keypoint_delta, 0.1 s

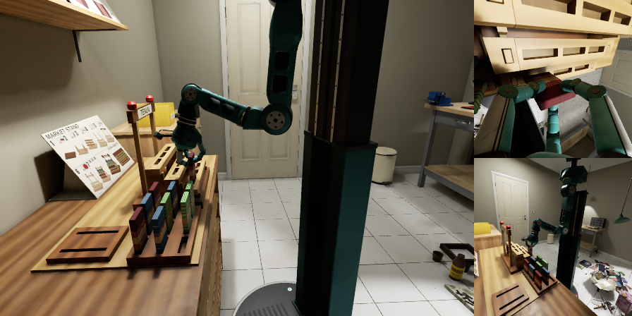R -175 307 898, -3 87 49, 48 -42 77, 24, tips 0 -23 152, 20 12 152, -13 8 151. Base. Camera 472, -1 32 95, 100 3 0

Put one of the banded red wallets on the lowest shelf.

R500502500494508486509494511t500488499i507505499m494504499 B500500500
